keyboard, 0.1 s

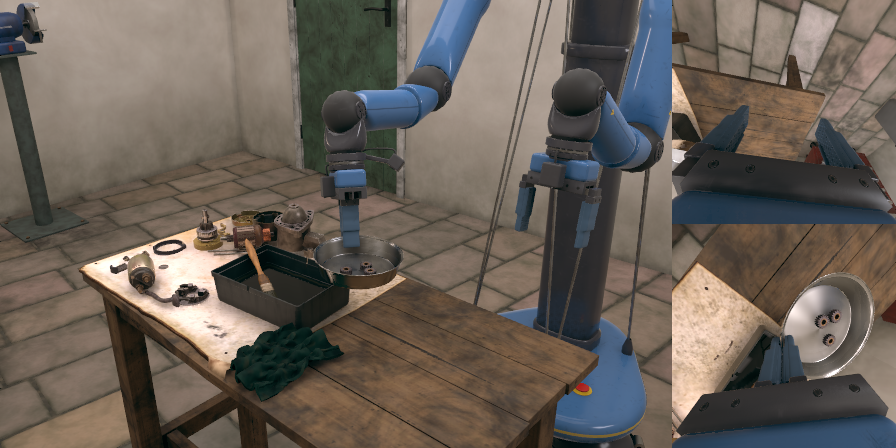R 11 468 1032, 2 95 -32, 17 -32 -93, 6. L 338 432 964, -14 98 -15, 71 -1 -70, 94. Camera 601, -1 39 92, 100 3 0

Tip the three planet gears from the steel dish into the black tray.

R> a23 r3 w9 i1 q1 j4 x6
